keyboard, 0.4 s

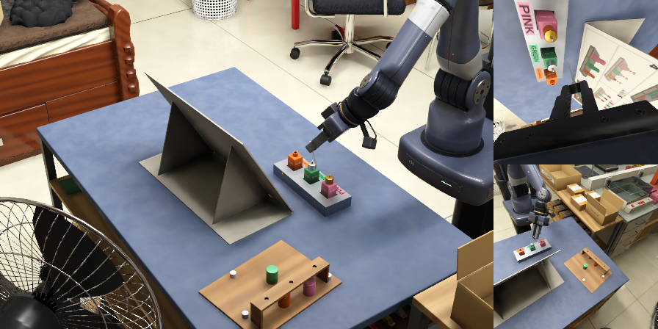R 153 991 1499, -58 78 22, -53 -17 -83, 19. Base. Camera 1150, 0 57 82, 100 1 0

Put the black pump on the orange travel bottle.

> a21 f3 w62 i12 q3 j10 x18
